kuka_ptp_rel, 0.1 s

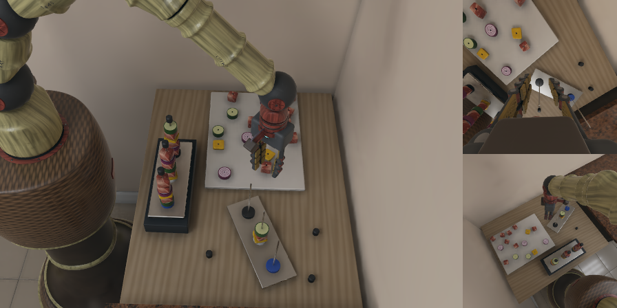R joints 13 24 28 84 0 44 -57, 630 -139 185, 0 0 -100, 69 -72 0, 42. Torso joints 352. Base. Camera 439 -770 1138, 9 58 -81, 99 -13 1

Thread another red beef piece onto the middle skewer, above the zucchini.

PTP_REL {A1 -1.28, A2 0.80, A3 0.47, A4 -0.24, A5 -0.23, A6 -1.24, A7 -2.54}
